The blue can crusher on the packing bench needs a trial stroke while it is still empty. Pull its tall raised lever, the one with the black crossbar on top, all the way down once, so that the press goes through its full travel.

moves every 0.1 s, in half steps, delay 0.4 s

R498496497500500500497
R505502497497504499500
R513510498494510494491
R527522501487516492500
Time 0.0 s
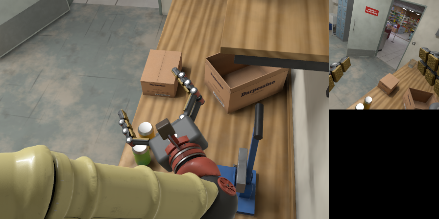C551 R483631366460507591585466540132e430564278

R540532502483522490485
R547538502479526487500
R549540501478530486492
R549538501478530486500
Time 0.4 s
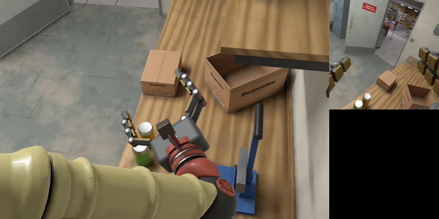C551 R485633366464511593586465537129e429563278

R547538502478530486491
R547538502478530486500
R549538501477530484490
R549536501476530485500
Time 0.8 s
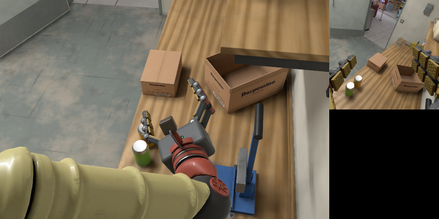C551 R495642367483526595589462526111e425563277

R546536500477530487491
R546536500478530486500
R544536502478528486491
R544534502478528486500
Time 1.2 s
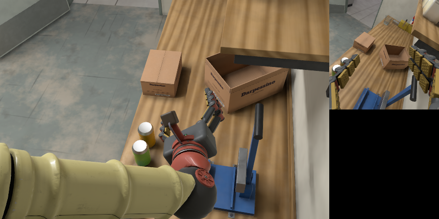C551 R506650368505541591589456514098e421562276

R543534500478530486490
R543532500478530486500
R542532501478530486493
R542530501478530486500
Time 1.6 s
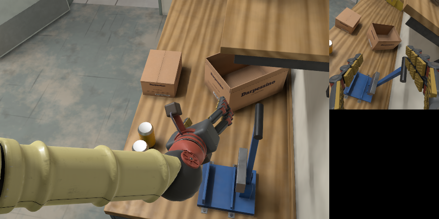C551 R517659369529554579586449503085e418562277

R539530500478530486500
R537528502478528486500
R534528501477528487500
R534526501478528486500
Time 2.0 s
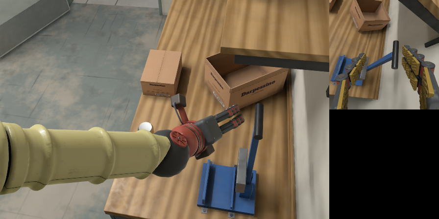C551 R526666370550561562580440494075e420564280

R533524502478528486500
R530520502481526486500
R524514503485520488500
R514508500493512493500
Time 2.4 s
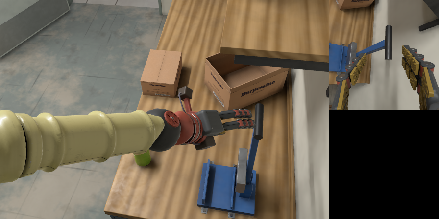C551 R534673371566564540572432489075e420574284

hold
R498494494
R497494495499500498500
hold
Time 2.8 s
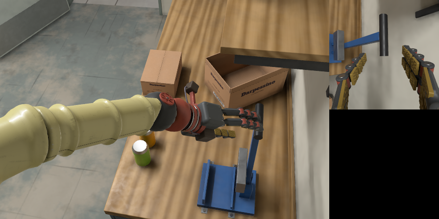C551 R539677373575562523566426487075e424582290

R499498498500500500500
R501498497500500500479
R511508498
R528522498500500500463
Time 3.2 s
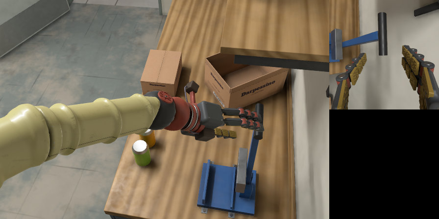C551 R539677372576561523565425487075e423582290

R540534499
R545536503503500501460
R538530503503502501460
R528520503
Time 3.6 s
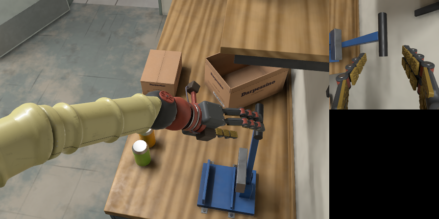C551 R540678373575562523565425487075e424582291

R514510500
hold
hold
R499494496499500498482
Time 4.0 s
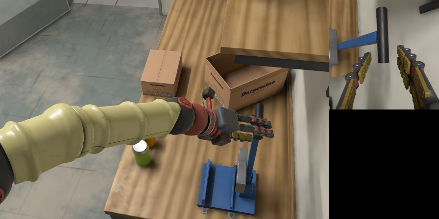C551 R550687374575562522566426486046e432588297

R501496497
hold
hold
hold
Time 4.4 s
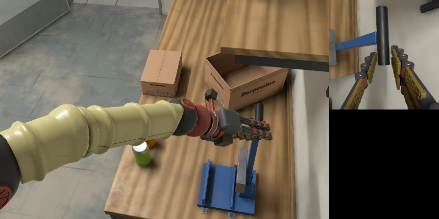C551 R550687374575562522565426486030e433588297

hold
R484496501
R465498505501498502500
R436502512
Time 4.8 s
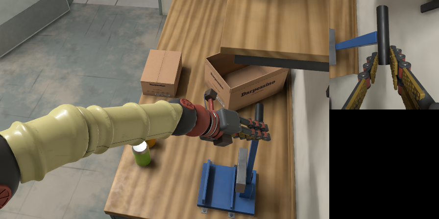C551 R550687374576562522565425486023e433589297

R412506516
R395514520
R391522520501498504500
R391530520
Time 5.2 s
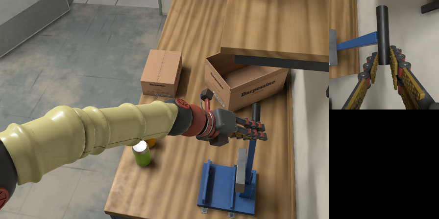C551 R545688375576561522565425486023e429589296

R395538520500498507500
R397546519
R400554519500498507500
R403562517
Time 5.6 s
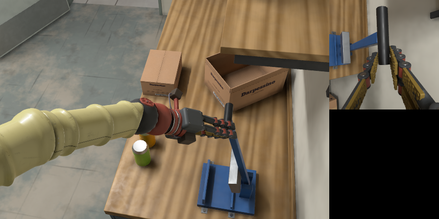C551 R526691379576561522564425485023e423589294

R407568516
R412574516500498507500
R416578515
R421584515
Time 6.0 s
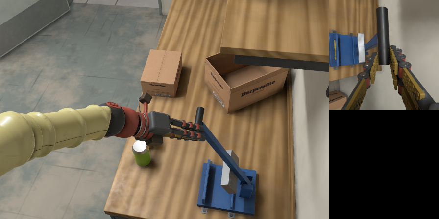C551 R506700384575562522565426485023e417591294

R425588514499498506500
R431592512
R436594512e493542558
R442598510501498504500e492542570
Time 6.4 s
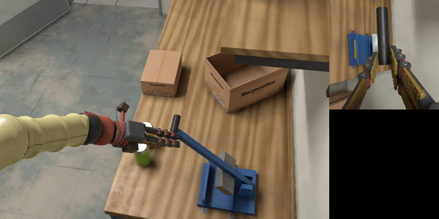C551 R488714387574563523567427485023e414596299

R446602510500498507500e492544575
R452602508e492550575
R458604506
R466604506e492564570
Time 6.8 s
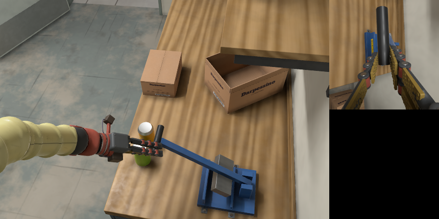C551 R472735391574564523567428485023e411607313

R472604505e496564573
R478598503500498507500
R484586501
R490568499
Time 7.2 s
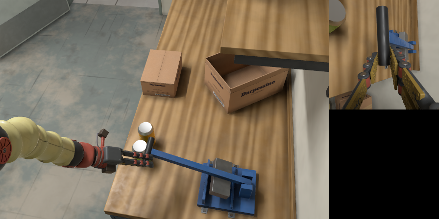C551 R464757392573564523568428485023e409619328

R493558500
R494546499e504534531
R496538498e506524530
R499528498
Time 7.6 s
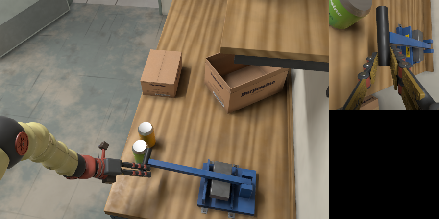C551 R461775393572565524569429484023e408633337

R499522498
hold
R499506498
hold
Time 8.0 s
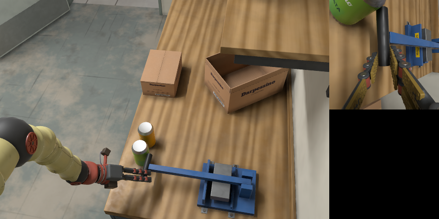C551 R461784393572566524570430485023e409640342

hold
R498482497
R498456497
R501424497
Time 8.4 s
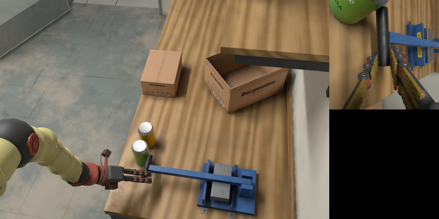C551 R461785393572566524569430484023e409640342

R505402497
R511390495
R517384493499498496500
R523384492
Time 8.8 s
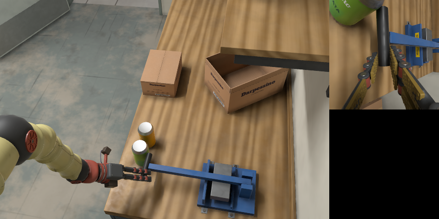C551 R461777393570567523571431485023e409632339

R529384490
R538384489498498494500
R544388487498498494500
R552392484
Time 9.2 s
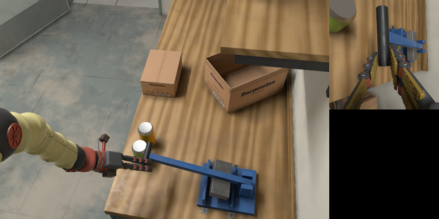C551 R465755392570567523571431484023e411614330

R558396483499498496500
R565398483
R572402481498498494500
R578408479
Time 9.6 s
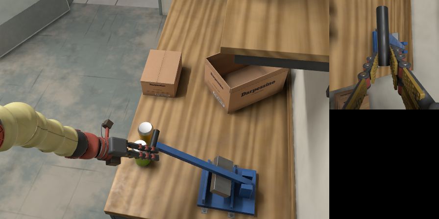C551 R474733390571566523570430485023e414598319

R582414479
R586420478
R590426476499500496500
R596432474498498494500
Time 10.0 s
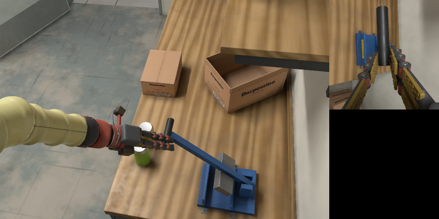C551 R489714387572565523569429485023e417588308

R599436475
R603444474
R605450473499500496500
R608458474498500494500
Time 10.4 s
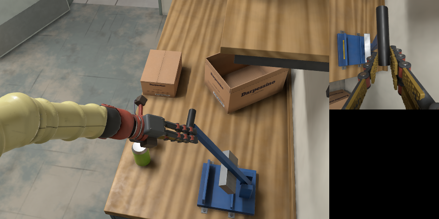C551 R508700383573564523568428485023e421582301

R605464473
R594474475
R579480478498498494500
R557486484
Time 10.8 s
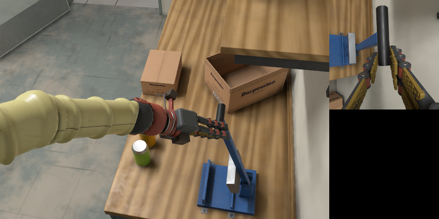C551 R530691379574563523567427485023e428580300

R535488488
R516490492
hold
hold
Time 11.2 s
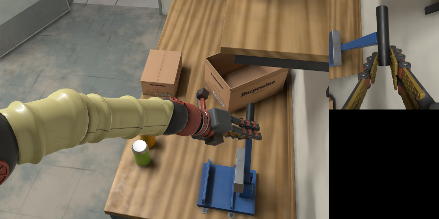C551 R548688375575562522566426485023e435581301

hold
R497492495499498498512
hold
hold
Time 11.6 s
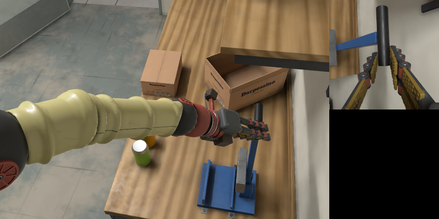C551 R550688374575562522566426485022e436581301

hold
hold
hold
R499496496500500500540
R493490493500500500540
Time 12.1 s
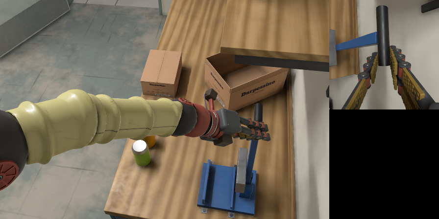C551 R550688375575562522565426485024e436581301

R481482489500500500540
R463466484500500500540
R449454481500500500540
R439446478500500500540
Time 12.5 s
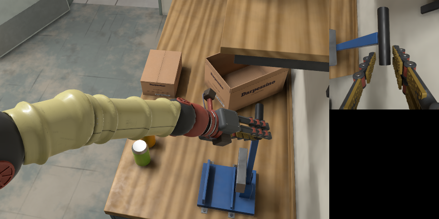C551 R550687375575562522565425486038e436581301

R434444477500500500540
R434444477501500502540
R439448478501500502540
R453458481498500501534
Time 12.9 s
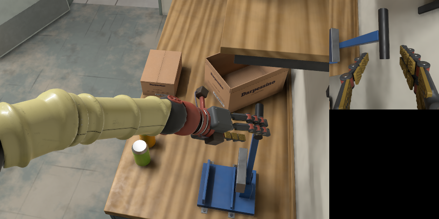C551 R542680372576562523565425486075e427575294

R468470485
R483486492
hold
hold
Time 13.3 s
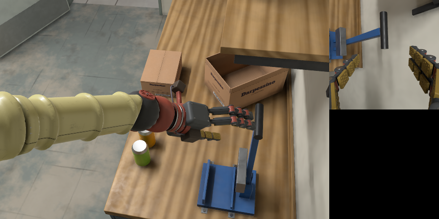C551 R528670368576561523565425486111e417569285

R501496494
hold
hold
hold
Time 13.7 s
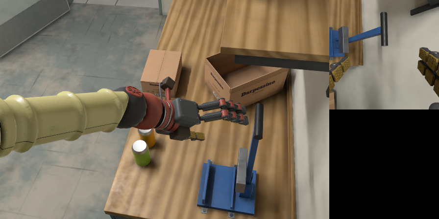C551 R525667367575562523565425487131e416567284

hold
hold
hold
hold
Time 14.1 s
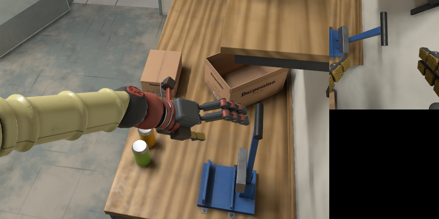C551 R525667367575562522565425487131e416567284

hold
hold
hold
hold
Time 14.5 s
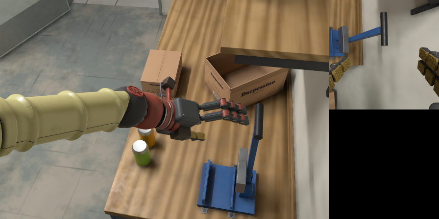C551 R525667367575562522565425487131e416567284

hold
hold
hold
hold
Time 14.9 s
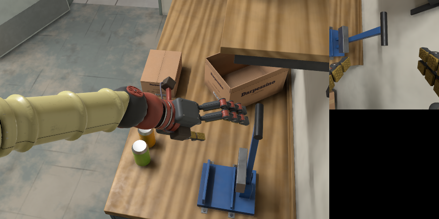C551 R525667367575562522565425487131e416567284

done
